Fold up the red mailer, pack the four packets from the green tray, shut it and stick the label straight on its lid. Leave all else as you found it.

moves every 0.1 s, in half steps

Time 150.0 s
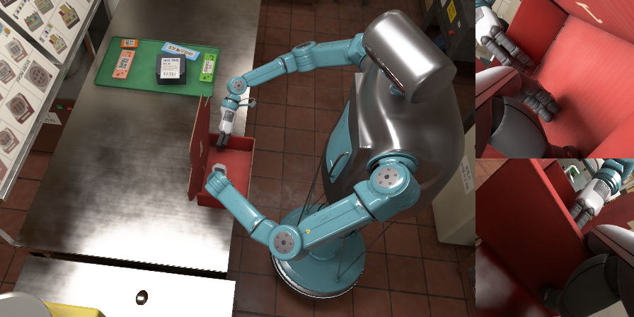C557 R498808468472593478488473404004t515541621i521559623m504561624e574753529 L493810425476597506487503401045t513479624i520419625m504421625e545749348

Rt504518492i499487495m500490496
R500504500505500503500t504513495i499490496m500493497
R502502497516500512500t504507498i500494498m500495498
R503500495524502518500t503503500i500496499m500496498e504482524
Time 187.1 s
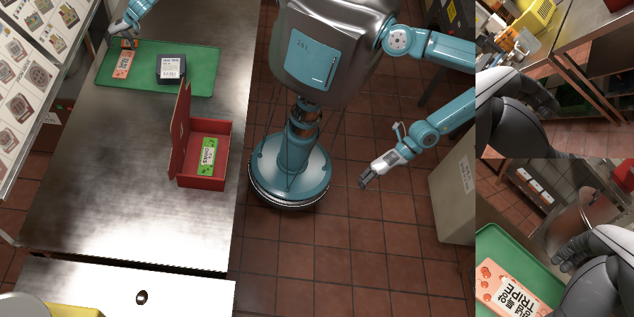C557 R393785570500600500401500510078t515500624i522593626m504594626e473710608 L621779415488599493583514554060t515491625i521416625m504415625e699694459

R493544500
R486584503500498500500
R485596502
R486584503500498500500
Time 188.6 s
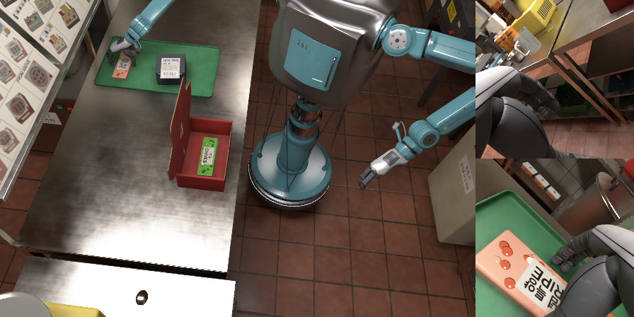C557 R390809571500600500400500509078t515500624i522593626m504594626e469720594 L621779415488599493583514554060t515491625i521416625m504415625e699694459

hold
Rt500505500i500496500m500495500
hold
Rt500505500i500496500
Rt500505500i500496500m500495500
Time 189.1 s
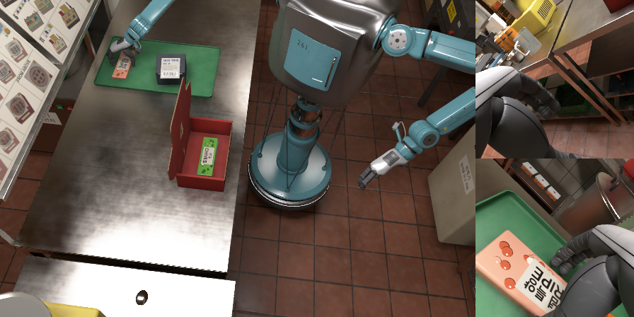C557 R390809571500600500400500509069t515505624i522589626m504589626e469720594 L621779415488599493583514554060t515491625i521416625m504415625e699694459

Rt500505500i500495500m500495500
Rt500505500m500495500
Rt500505500i500495500m500495500
Rt500505500i500495500m500495500
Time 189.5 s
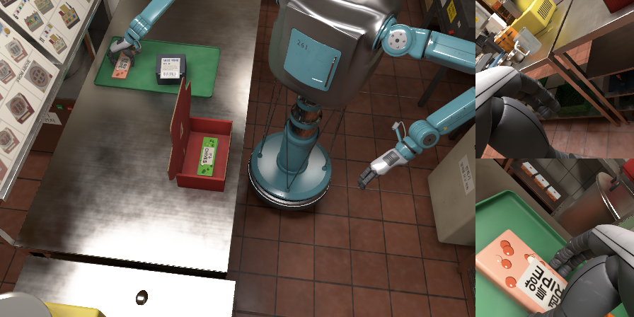C557 R390809571500600500400500509058t515510624i521584626m504583626e469720594 L621779415488599493583514554060t515491625i521416625m504415625e699694459

Ri500495500m500495500
Rt500501500i499500500m500499499
Rt500506500i500497500m500498499
Rt500512499i500494499m500497499
Rt501514499i500492499m500496499
Rm500495499
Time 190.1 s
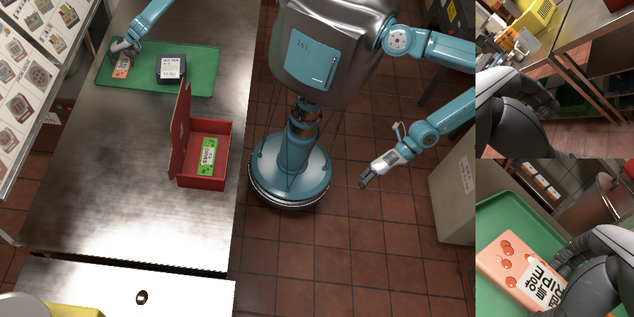C557 R390809571500600500400500509055t515511624i521582625m504582625e469720594 L621779415488599493583514554060t515491625i521416625m504415625e699694459

R500490500t501514498i499491499m500494499
R500474500t501514499
R500458500
R502448501
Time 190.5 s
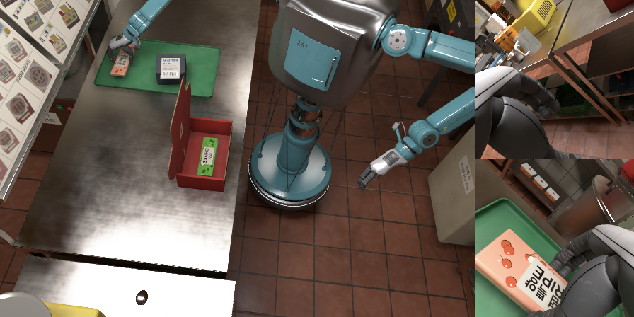C557 R390803571500600500400500509055t515511624i521582625m504582625e469717597 L621779415488599493583514554060t515491625i521416625m504415625e699694459

R500456500
R500478500
hold
hold
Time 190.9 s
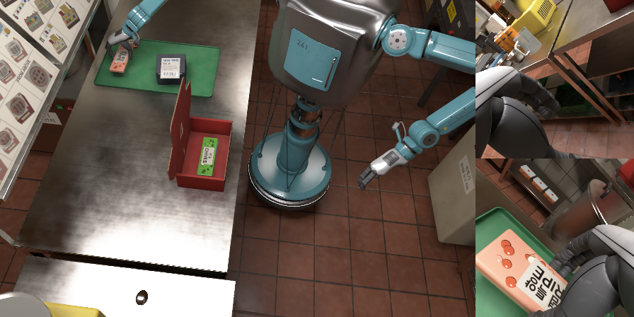C557 R390799571500600500400500509055t515511624i521582625m504582625e470715600 L621779415488599493583514554060t515491625i521416625m504415625e699694459

R506450494
R517408487
R546414472
R576450456
